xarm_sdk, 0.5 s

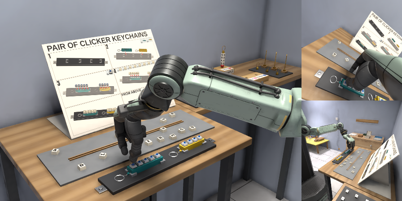R 495 327 55, 2 3 -100, 100 2 2, 9, tips 20 37 148, 21 77 150, 8 53 90, -13 48 80. Base. Camera -148 647 486, 80 -47 -38, -51 -86 0
arm.set_servo_cartesian([495.4, 327.2, 55.0, 179.0, -1.6, 91.4])
arm.set_gripper_position(66)
arm.move_thumb(19.8, 36.6, 148.2)
arm.move_index(21.0, 76.7, 150.4)
arm.move_middle(8.2, 52.7, 89.7)
arm.move_ring(-13.2, 48.3, 79.7)
base.move(0.0, 0.0, 0.0)

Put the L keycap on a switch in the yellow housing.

arm.set_servo_cartesian([536.2, 344.2, 58.4, 179.2, -0.7, 108.8])
arm.set_gripper_position(75)
arm.move_thumb(19.9, 35.5, 149.1)
arm.move_index(21.0, 77.7, 150.4)
arm.move_middle(8.2, 52.7, 89.8)
arm.move_ring(-13.2, 48.3, 79.8)
base.move(0.1, 0.0, 0.0)
